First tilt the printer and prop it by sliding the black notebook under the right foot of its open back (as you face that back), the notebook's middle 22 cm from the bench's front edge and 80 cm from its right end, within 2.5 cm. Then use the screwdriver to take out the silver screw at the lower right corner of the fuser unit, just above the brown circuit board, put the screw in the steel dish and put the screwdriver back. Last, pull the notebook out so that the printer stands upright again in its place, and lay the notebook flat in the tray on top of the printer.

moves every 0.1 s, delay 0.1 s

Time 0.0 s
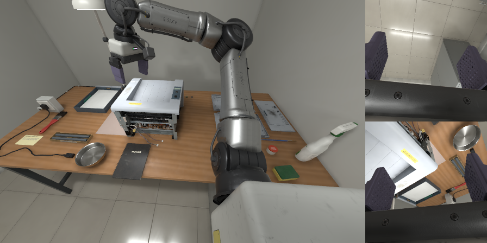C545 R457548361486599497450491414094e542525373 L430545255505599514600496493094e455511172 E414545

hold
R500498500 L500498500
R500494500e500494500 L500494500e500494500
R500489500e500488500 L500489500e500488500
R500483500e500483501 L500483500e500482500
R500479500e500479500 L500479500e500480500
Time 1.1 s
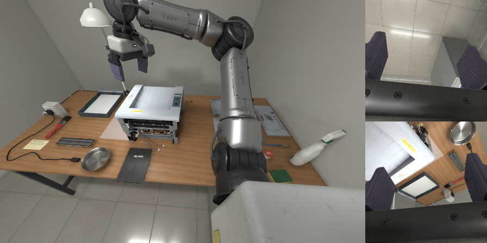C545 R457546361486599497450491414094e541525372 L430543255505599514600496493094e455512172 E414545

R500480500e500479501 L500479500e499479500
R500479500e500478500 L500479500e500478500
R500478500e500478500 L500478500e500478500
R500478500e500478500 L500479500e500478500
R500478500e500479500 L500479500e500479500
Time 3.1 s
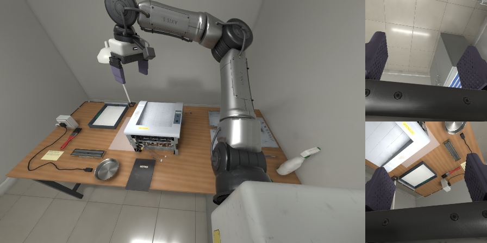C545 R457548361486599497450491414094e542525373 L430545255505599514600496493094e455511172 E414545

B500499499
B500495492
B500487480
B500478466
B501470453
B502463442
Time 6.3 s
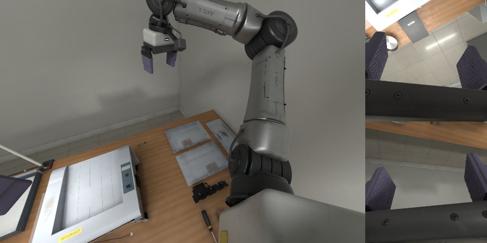C548 R489548369486599500430491429094e574524359 L437544272508599512595496469094e441511186 E428548

E666531
E675533
E678533
E672532
E661530
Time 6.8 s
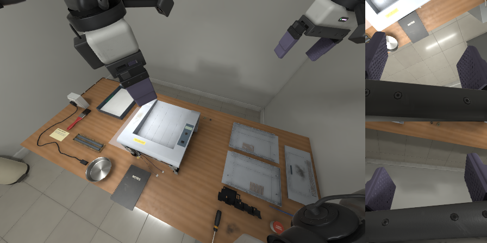C557 R591546336491599511401491504094e641522267 L485542310515599502540496409094e423509250 E476557

E643527
E619523
E591517
E559511
hold
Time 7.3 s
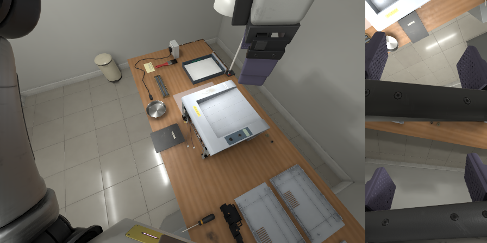C565 R634544254500599514428491569094e625521169 L537541305512599492469496405094e450507301 E518565

hold
hold
hold
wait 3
R500501500
R501503501501500500500
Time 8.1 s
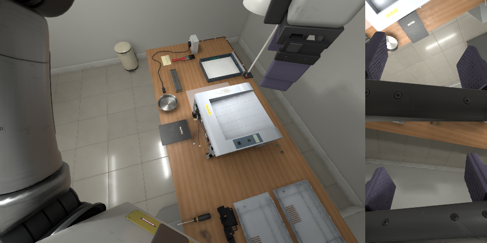C566 R634544240502599514436491577094e617520156 L543541301511599491459496409094e457507306 E524566

R503508502502500501500
R506514504503501502500e503506498
R508520506504501502500e503507497
R509526507506501502500e504511496
R510532509507501503500e507517495
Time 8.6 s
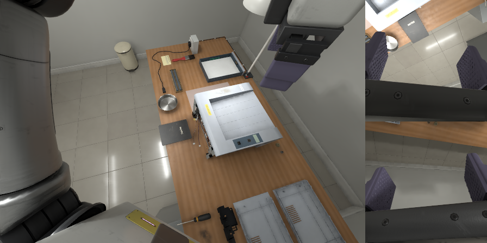C566 R637549241500598518437486577094e618523156 L543541301512599491459496409094e457507306 E524566

R510538511508501504500e508519495
R510543513509501504500e509521495
R508548513511501504500e509524495
R505552515512501505500e509527495
R501556517512501505500e509528497
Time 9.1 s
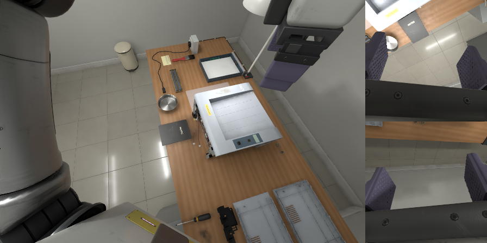C566 R641570247494594532440471575094e622533153 L543541301512599491459496409094e457507306 E524566

R497559518513501506500e509531497
R491560519514501506500
R485561520514501506500
R478562521515500506500e509537504
R472560521516500507500e508538505
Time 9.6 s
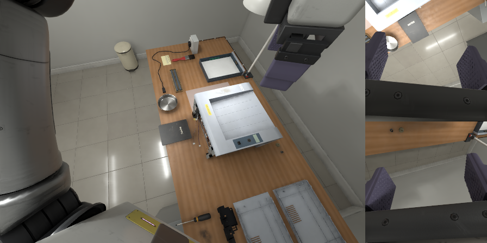C566 R639600256485583553446448566094e627549153 L543541301512599491459496409094e457507306 E524566

R465557521516500508500e507537506
R459552520516500508500e507536510
R452548518516501508500
R448542516516501509500
R445537513515501509500e503536515
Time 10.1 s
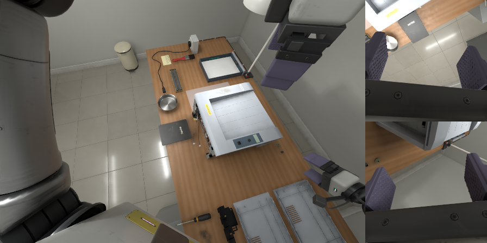C566 R620628267476562574454425548094e631568157 L543540301512599491459496409094e457507306 E524566

R443530510515501509500e503531517
R441522508516501509500e502529519
R441520503514502510500e500531519
R445514499512502510500e499528519
R448508497511502510500e499525520
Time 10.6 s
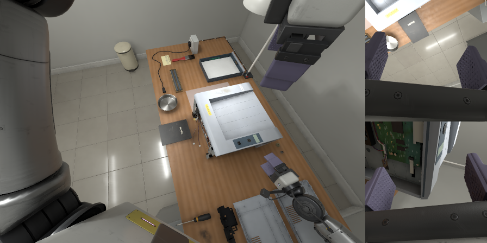C566 R591643271469536588469409526094e631585165 L543541301511599491459496409094e457507306 E524566

R452504495510503510500e499522521
R457501492509503509500e498519521
R461499490509503508500e498518519
R467498489508503508500e498516517
R471497489506502508500e497514516
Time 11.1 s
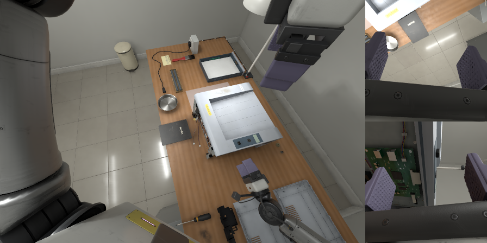C566 R567645268470514594485402510094e631596176 L543541301511599491459496409094e457507306 E524566

R477496489505502507500e498510515
R481496490504502505500e498509513
R485496491503502504500e498508511
R488496493502502504500e498506509
R491497494502502503500e499505508
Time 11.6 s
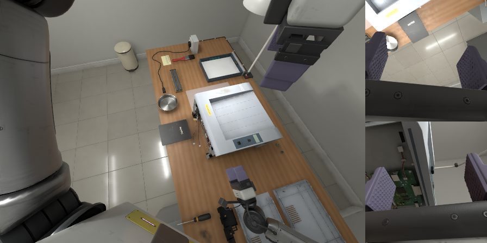C566 R556643263473503596497400502094e630602183 L543541301511599491459496409094e457507306 E524566

R494498496501501502500e499503506
R497500498
hold
hold
hold
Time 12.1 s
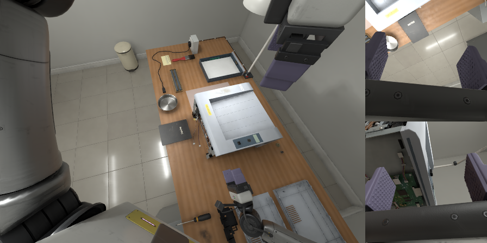C566 R553642261475500597500400500094e629603185 L543541301512599491459496409094e457507306 E524566

hold
L501501500499500499500
L502504499496501498500
L504508498493501496500
L506511497490501493500e494512512
L507513497486501490500e492515514
L509515497483501488500e490521518
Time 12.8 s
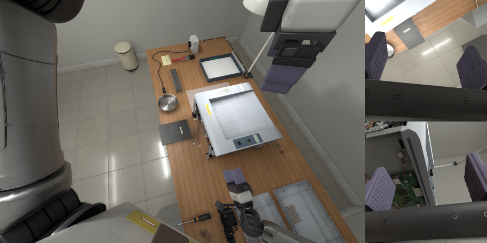C566 R553642261475500597500400500094e629603185 L545543300517597482458491410094e456510309 E524566

L510516496480499486500e489527521
L511515496478497484500e487531523
L511514499475495483500e484537524
L511513503473493481500e482542524
L510512507472489480500e479544522
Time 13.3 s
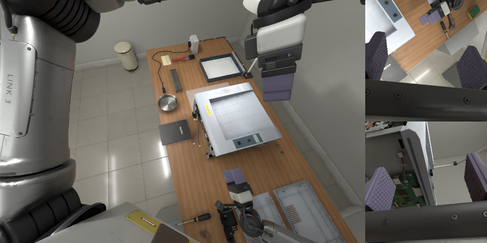C566 R553642261475500597500400500094e629603185 L550551298541577451455470416094e450525320 E524566

L508512514471485481500e476547520
L506513522470482482500e474551518
L503517530470478483500e471554515
L499522538470473486500e469556511
L493530546470470490500e465556506
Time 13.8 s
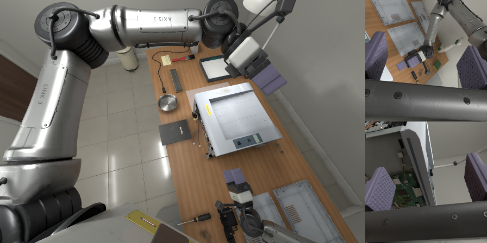C566 R553642261475500597500400500094e629603185 L554558307575528440463443427094e438549330 E524566

L487540551471467494500e464554501
L481551553472466498500e462554496
L473562553473465503500e462550492
L465573549474465508500
L457582541475466513500
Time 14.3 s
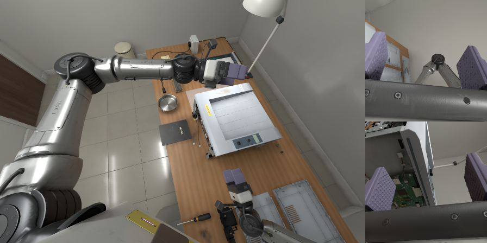C566 R553643261475500597500400500094e629604185 L546581333599501486494413451094e419577330 E524566

L449587531476468517500e461536481
L443590520478471521500e462532479
L438591508478475524500e464529477
L435587497479478525500e466523477
L434579487481481525500e469516478
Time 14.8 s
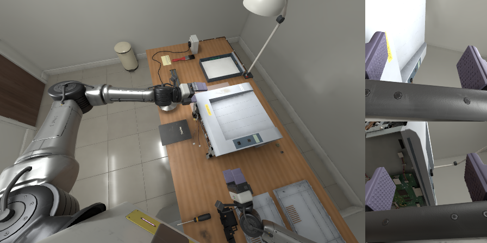C566 R553642261475500597500400500094e629603185 L519625347587536532539408499094e399595320 E524566

R500500500 L434571479482484525500e471513478
L437561473483488524500e474510479
L441552470484490523500e477507481
L448542470485493521500e481505484
L454533472487494518500e484503486
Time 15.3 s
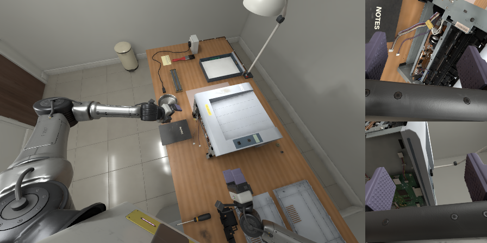C566 R553642261475500597500400500094e629603185 L486660336553578533568437539094e384602308 E524566

L462524475489496514500e487501489
L470518480492497511500e490501491
L479512485494499508500e493500494
L488506491497499505500e497500497
L495502496498500503500e499500499
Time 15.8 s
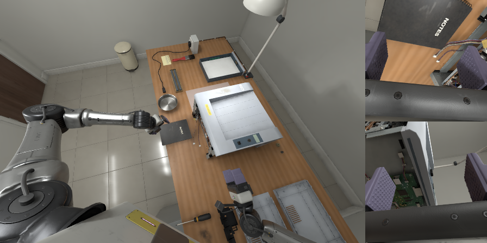C566 R553642261475500597500400500094e629603185 L468672323530593521577463553094e377602303 E524566

hold
L501500501500500500500
hold
R499500500500500500460 L501501500500500500460
R498502505 L504506501500500500460
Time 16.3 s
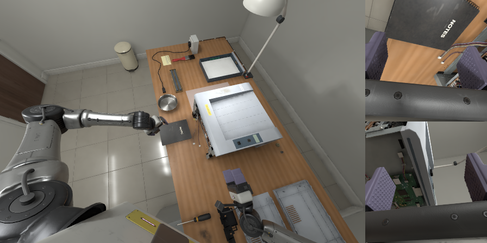C566 R553642261475500597500400500094e629603185 L467673322528594519577466554094e377603302 E524566

R497504512 L508512502500500500460
R495507522 L513519504500500500460
R492510528 L517523505500500500460
R492509529 L519526505501500499460
R493507525 L518526505501500499460
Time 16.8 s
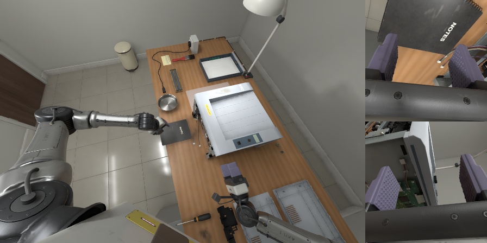C566 R551645269475500597500400500077e627608192 L472680324528594519577466554064e383608304 E524566

R494504522500500500500 L516525504500500500460
R494502519e495505519 L514523504
R495500518e496503518 L510518503
R496500516 L505513502
R497500510 L502510500
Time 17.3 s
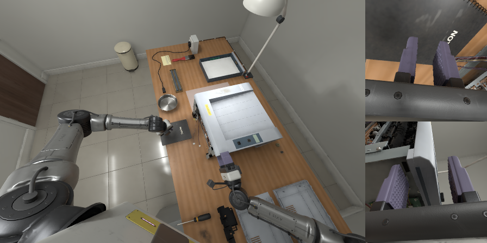C566 R548647280475500597500400500054e624612202 L479692326528594520577466553019e392617305 E524566

L500511500
L501511500
L501511500
L500510500
L499510500
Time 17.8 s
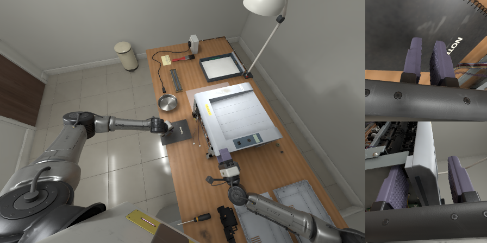C566 R547647283475500597500400500054e624612204 L480697326528594520577466553015e394619304 E524566

L499507500
hold
hold
R500500500500500500460
R500500500500500500460 L500500500
R500500500500500500460
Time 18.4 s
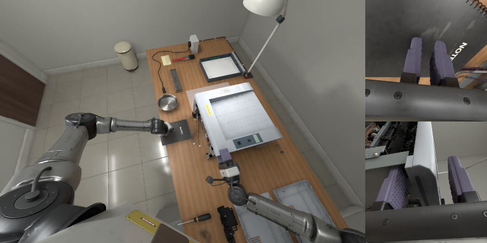C566 R547647283475500597500400500054e624612204 L480700326528594520577466553015e395620304 E524566

hold
R500500500500500500460
R500500500500500500464
hold
hold
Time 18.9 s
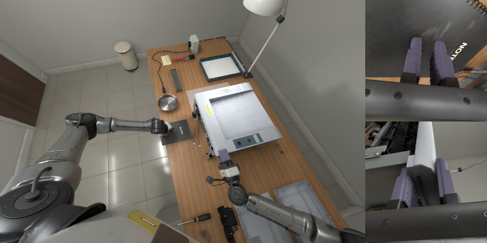C566 R547647283474500597500400500027e624612204 L480700326528594520577466553015e395620304 E524566

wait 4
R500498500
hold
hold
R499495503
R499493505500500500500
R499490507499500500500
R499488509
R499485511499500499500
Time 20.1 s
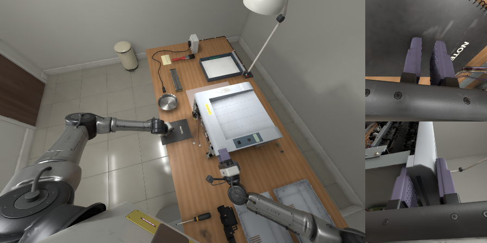C566 R547647283475501597500400501027e624612205 L480700326528594519577466554015e395620304 E524566

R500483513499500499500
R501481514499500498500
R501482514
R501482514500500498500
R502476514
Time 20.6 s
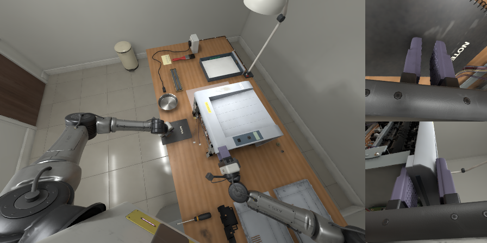C566 R546645286475505597500400505027e624611207 L480700326528594519577466554015e395620304 E524566

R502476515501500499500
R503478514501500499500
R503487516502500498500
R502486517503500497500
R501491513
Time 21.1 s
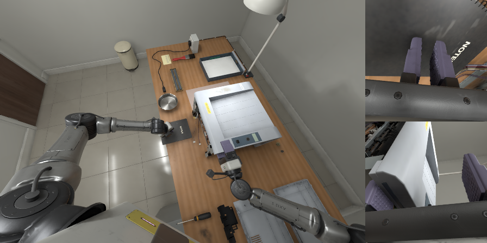C566 R546640289475508596500400508091e625608208 L480700326528594519577466554015e395620304 E524566

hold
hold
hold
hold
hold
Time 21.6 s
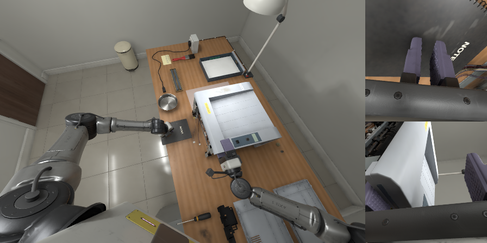C566 R546640289475509596499400509093e625608209 L480700326528594519577466554015e395620304 E524566

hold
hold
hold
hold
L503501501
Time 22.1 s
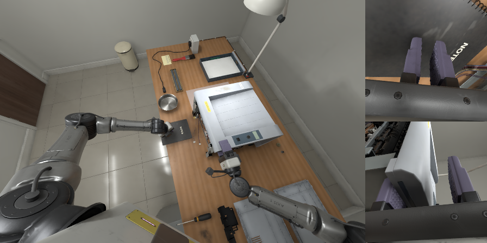C566 R546641291475506597499400506050e625609210 L480700326528594520577466553015e395620304 E524566

L502508500
L501515500
L501516500
L501513500
L501511500
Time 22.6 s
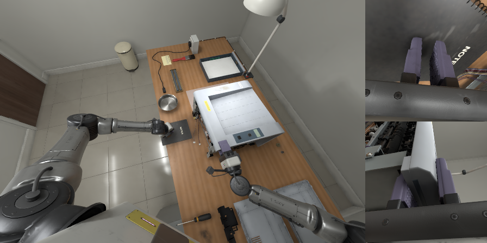C566 R547642291475508596498400508027e625608210 L480703326528594520577466554015e396622303 E524566

L501509499
L501507492
L500507483
L500507469
L500507462
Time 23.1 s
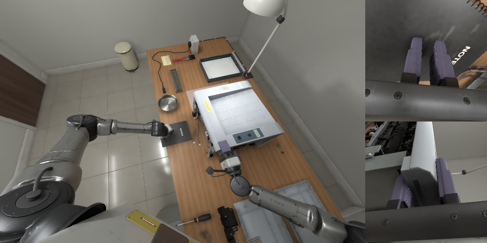C566 R546642291475508596498400508027e625608210 L480702322528594520577466553015e395622302 E524566

L504507456
L509507453
L512507450
L513507450
L513507450
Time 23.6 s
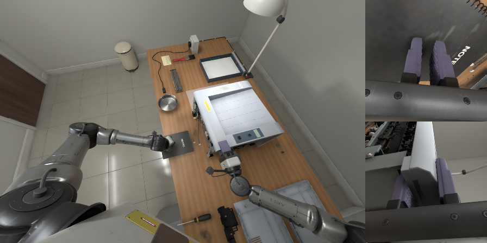C566 R546642291475508596498400508027e625608210 L483702302528594520577465553015e394628296 E524566

L513507450
L513507450
L514507451
L516507452
L519507455
